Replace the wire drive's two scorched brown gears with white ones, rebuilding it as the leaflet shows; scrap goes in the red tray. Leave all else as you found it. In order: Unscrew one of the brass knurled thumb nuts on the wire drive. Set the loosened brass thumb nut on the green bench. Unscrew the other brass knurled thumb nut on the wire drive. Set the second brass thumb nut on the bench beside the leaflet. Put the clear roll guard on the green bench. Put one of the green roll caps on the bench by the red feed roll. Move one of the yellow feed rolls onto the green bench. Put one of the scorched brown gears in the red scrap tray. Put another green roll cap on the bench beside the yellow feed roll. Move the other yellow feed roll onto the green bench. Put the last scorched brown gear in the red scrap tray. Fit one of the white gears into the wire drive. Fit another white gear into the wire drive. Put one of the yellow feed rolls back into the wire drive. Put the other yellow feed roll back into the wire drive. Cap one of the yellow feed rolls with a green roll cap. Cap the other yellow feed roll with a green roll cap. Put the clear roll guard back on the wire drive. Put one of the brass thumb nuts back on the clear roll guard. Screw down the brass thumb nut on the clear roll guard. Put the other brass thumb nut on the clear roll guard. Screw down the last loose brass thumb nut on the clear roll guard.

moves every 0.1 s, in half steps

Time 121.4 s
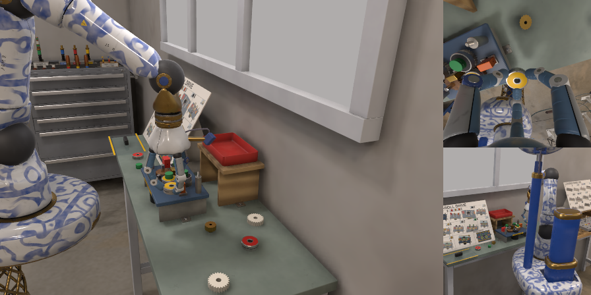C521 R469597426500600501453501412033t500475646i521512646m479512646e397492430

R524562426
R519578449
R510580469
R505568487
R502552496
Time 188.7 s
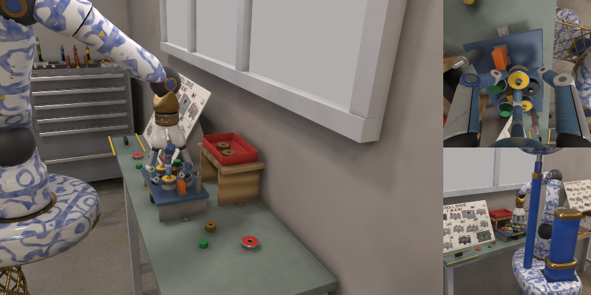C521 R464602453500600501405500531043t500472646i526516646m474516646e402495422

hold
Ri499499500
hold
R500498500
R500484500
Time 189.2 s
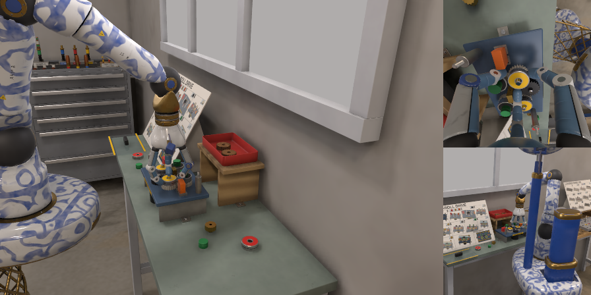C521 R464602453500600501405500531043t500471646i525515646m474516646e402495422

R501468497500502500500t500502500i499499500m501498500
R509456484500510500500t500504500i497498500m503497500
R519456468500520500500t500505500
R538476435500538500500i497498500m504498500
R554498408500554500500t500501500i500499500m501500500
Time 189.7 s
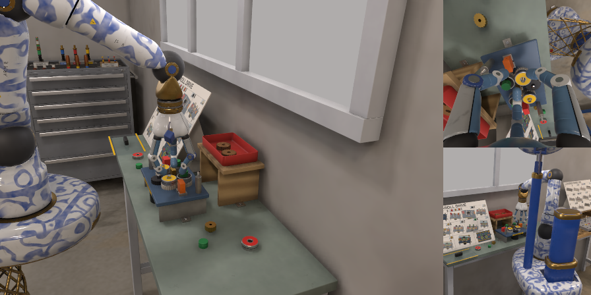C521 R469593445501600501411500546035t500475646i522513646m477513646e398494422

R560512396501560502500t500505498i494496498m507497498
R561522398500560500500t500501500i500500501m501500500
R559534405497556499500t500505499i494497498m506496498
R551548415497552499500t500498501i501501501m499500501
R539566433499540498500
